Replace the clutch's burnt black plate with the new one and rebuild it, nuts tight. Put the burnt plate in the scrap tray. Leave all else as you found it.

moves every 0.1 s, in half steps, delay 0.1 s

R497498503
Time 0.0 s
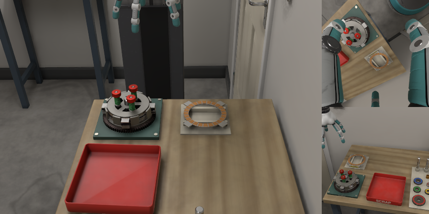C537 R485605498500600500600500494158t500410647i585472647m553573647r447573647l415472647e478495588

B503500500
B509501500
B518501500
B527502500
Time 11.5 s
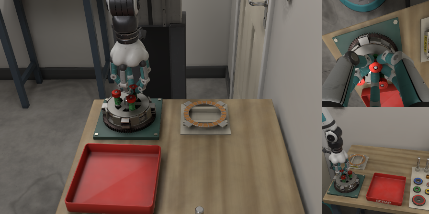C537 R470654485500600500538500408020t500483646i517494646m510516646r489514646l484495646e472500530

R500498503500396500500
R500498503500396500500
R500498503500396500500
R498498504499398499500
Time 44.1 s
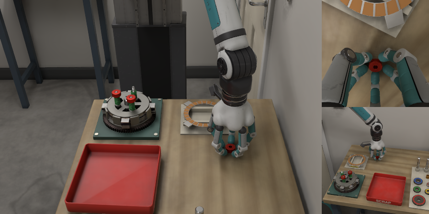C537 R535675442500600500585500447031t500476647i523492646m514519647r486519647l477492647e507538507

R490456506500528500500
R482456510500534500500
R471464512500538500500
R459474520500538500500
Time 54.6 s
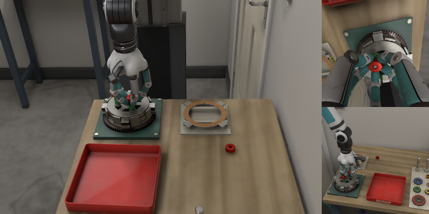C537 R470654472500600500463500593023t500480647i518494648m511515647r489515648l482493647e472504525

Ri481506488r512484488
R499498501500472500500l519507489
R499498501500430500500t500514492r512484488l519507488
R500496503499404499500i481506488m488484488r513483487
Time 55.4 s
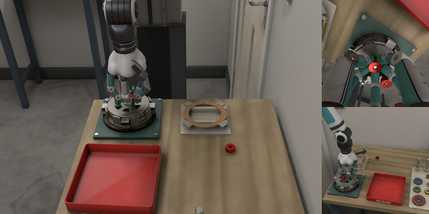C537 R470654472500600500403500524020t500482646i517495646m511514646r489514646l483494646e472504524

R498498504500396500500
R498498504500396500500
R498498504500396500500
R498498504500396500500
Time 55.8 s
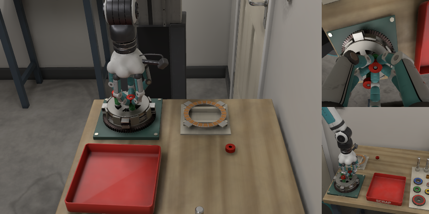C537 R470654472500600500410500457020t500482646i517495646m510515646r489514646l483494646e472504524

R498498504500396500500i479506487r514483486
R499498501500396500500
R499498501500398500500
R497498503500398500500
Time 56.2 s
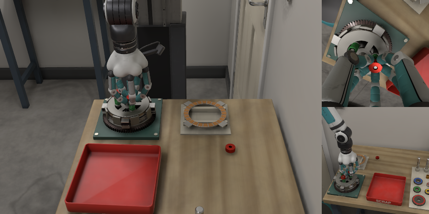C537 R470654472500600500477500403020t500482646i517495646m510515646r489515646l483494646e472504524

R497498503500396500500
R500498503500396500500
R500498503500396500500
R497498503500396500500
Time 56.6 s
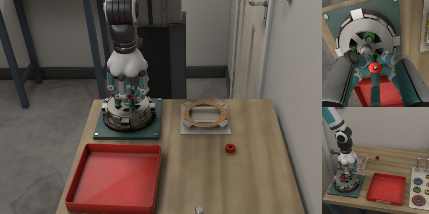C537 R470654472500600500553500415020t500482646i517495646m510515646r489515646l483494646e472504525

R497498503500396500500
R499498501500396500500
R499498501500396500500
R500498503500396500500
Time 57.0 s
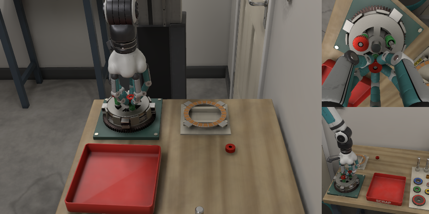C537 R470654472500600500595500469020t500482646i517495646m510515646r489515646l483494646e472504524

R500498503499396499500
R497498503499396499500
R497498503500396500500
R500498503500396500500
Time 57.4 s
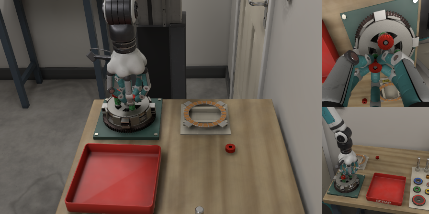C537 R470654472501600500589500546020t500482646i517495646m510515646r489515646l483494646e472504525

R500498503500412500500t500509496i487503493m492489493r509489493l513505493
R500498503500452500500t500502499i498501499m498498499r501498499l502501499
Rt500499500i501500500m500501500r500501500l499500500
R497498503m500501500r500501500
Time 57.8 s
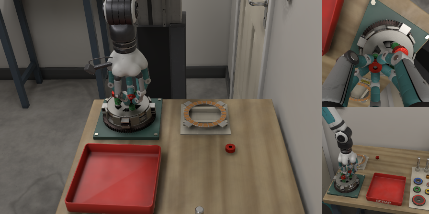C537 R470654472500600500547500588021t500481646i518494646m511515646r489515646l483494646e472504525

R497498503500516500500t500500499i500500499m500501499r500501499l499500499
R500498503500556500500t500499499i500500499m501501499r500501499
R500498503500590500500t500498499i502499499m502502499r499502499l498499499
R499498501500602500500t500498500i502499500
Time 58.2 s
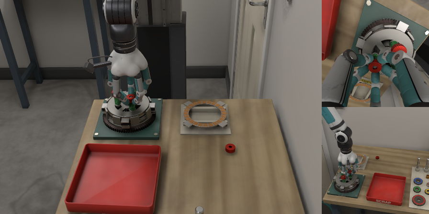C537 R470654472500600500563500578025t500479646i519494646m511516646r488517646l480493646e472504525

R499498501500604500500
R499498501500604500500m500501501r499501501l499500501
R499498501500604500500i501500501m500501501
R499498501500604500500i501500501m501501501l499500501
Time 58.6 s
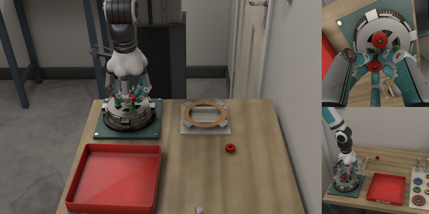C537 R470654472500600500600500501029t500478646i521493646m513518646r487519646l478493646e472504525

R499498501500604500500t500499500
R497498503500604500500i501500500
R497498503500604500500
R499498501500604500500
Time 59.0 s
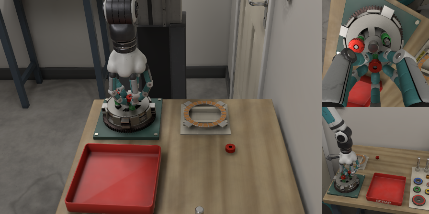C537 R470654472500600500577500437030t500477646i522493647m514519646r487519647l478493647e472504525

R499498501500604500500
R499498501500604500500
R499500501500604500500
R499500501500604500500
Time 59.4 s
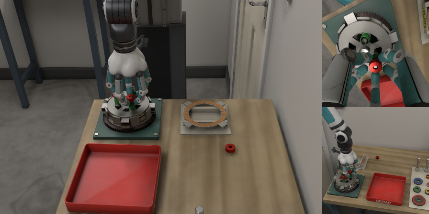C537 R470654472500600500509500400031t500477646i522493647m514519646r487519647l478493647e472504525

R500498503499604499500
R498498504499604499500
R497498503500604500500
R499498501500604500500
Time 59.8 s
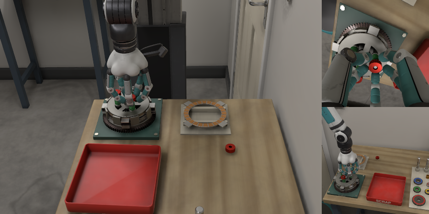C537 R470654472500600500435500424031t500477646i522493647m514519646r487519647l478493647e472504525

R499498501500604500500
R499498501500604500500
R499498501500604500500
R500498503499604499500
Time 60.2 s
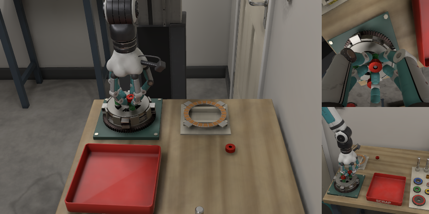C537 R470654472500600500400500493031t500477646i522493647m514519646r487519647l478493647e472504525

R498498504499604499500
R497498503500604500500
R499498501500604500500
R499500501500596500500t500501500i498500500m499499500r501498500l502501500
